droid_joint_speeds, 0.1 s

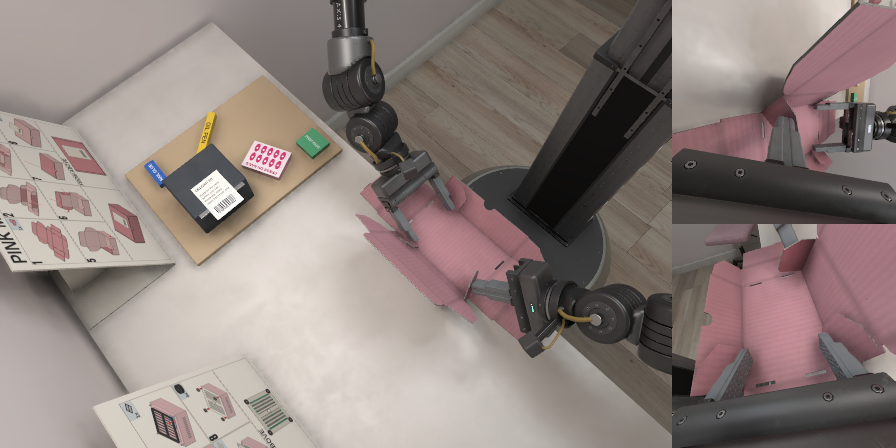R joints 38 35 -87 82 -26 10 28, 407 -94 17, 2 78 -63, 100 -2 0, 84. L joints 47 34 -102 91 -7 -8 113, 449 60 50, 25 -72 -65, -24 -69 68, 0. Torso joints 930. Base. Camera 742 107 864, -22 -34 -91, -74 67 -7

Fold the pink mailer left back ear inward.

[0.00, 0.00, 0.00, 0.01, 0.00, -0.01, 0.00, 0.23, -0.06, -0.23, 0.05, -0.25, -0.01, 0.02, -0.01, 1.00, 0.000, 0.000, 0.000, 0.00]
